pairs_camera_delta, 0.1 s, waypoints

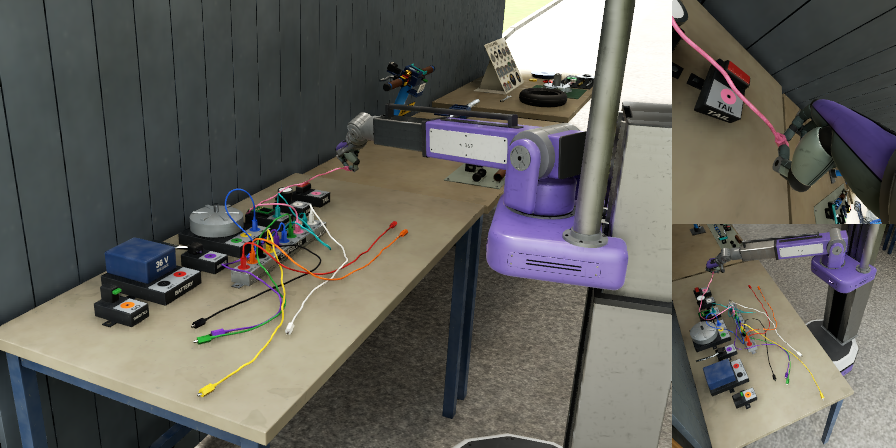R 46 -176 2333, 22 75 62, -56 -42 71, 0, tips 17 37 104, 19 60 104, 7 32 70, -8 29 63, -17 31 56. Base. Camera 805, 1 -93 -37

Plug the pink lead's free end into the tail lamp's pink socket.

position x=+12 y=+23 z=+9 rotation rx=+2.3 ry=-2.8 rz=-9.2 thumb thumb_x=+3 thumb_y=+19 thumb_z=-16 index index_x=+4 index_y=-17 index_z=-10 middle middle_x=+0 middle_y=+0 middle_z=+0 ring ring_x=+0 ring_y=+0 ring_z=-1 little little_x=+1 little_y=+0 little_z=+0 | base forward=+1 left=-1 turn_left=+0.0
